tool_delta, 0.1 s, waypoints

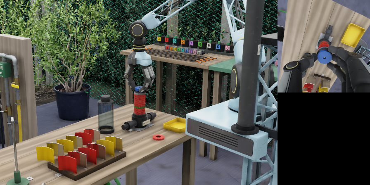R 5 539 1926, 1 100 0, 92 -1 -38, 41, tips 0 -31 176, 30 21 177, 0 33 179, -30 22 176. Camera 745, 0 28 96, 100 0 0

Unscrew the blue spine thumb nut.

R500500500500500501499t500499500i500501500m500501500r500501500
